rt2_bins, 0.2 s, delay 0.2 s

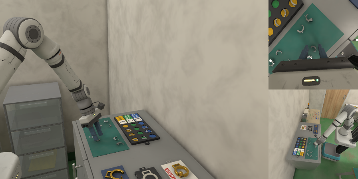R 473 342 28, 31 -18 -93, -52 -85 -1, 34. Base. Camera 449 -590 599, 20 92 -34, 98 -20 2

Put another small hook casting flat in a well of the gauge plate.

0 129 127 126 128 128 127 175 128 128 128
